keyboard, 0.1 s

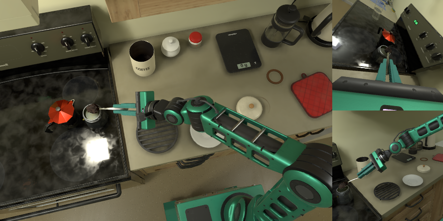R -184 880 303, -80 55 22, -3 -41 91, 10. Camera 1023, 0 95 32, 100 0 0

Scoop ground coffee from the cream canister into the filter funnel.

> a1 r2 w1 i5 q2 l2 x10
